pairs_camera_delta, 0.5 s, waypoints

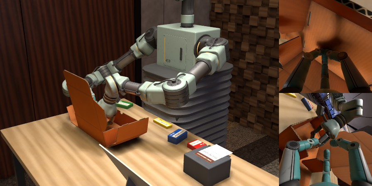R -212 52 1496, 61 34 -72, -66 -29 -69, 31, tips 0 -29 143, 19 11 141, -15 13 140. L -177 153 1469, -31 81 50, 95 26 18, 0, tips 0 1 145, 4 -7 147, -6 -6 145. Base. Camera 657, -1 -94 -34

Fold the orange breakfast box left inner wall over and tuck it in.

R: position x=+0 y=+2 z=+0 rotation rx=+0.2 ry=+0.1 rz=-0.7 grip=+51 thumb thumb_x=+0 thumb_y=-22 thumb_z=+4 index index_x=+24 index_y=+13 index_z=+6 middle middle_x=-28 middle_y=+12 middle_z=+7 | L: position x=+0 y=+8 z=+3 rotation rx=+0.0 ry=+0.2 rz=-0.4 grip=+41 thumb thumb_x=+0 thumb_y=-24 thumb_z=-17 index index_x=-34 index_y=+23 index_z=-33 middle middle_x=+31 middle_y=+20 middle_z=-28 | base forward=+0 left=+0 turn_left=+0.0
